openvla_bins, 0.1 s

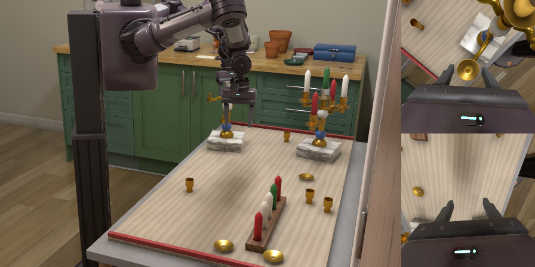R 131 -38 1634, -2 94 33, -98 -8 19, 70. L 130 -148 2001, 7 99 10, -95 10 -30, 67. Base. Camera 729, 1 -94 -34

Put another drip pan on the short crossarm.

133 122 129 126 122 127 163 126 123 132 128 128 128 156 128 128 128
